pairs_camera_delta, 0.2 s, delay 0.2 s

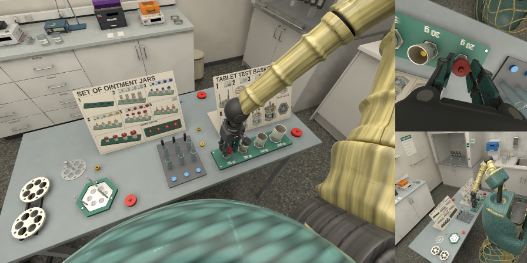R 134 73 778, 0 63 78, -92 31 -25, 36. Base. Head -20 51. Camera 1601, 0 -62 -78

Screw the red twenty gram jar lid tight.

position x=-1 y=+1 z=+1 rotation rx=-0.1 ry=+20.4 rz=+25.3 grip=-10 | base forward=+0 left=+0 turn_left=+0.0
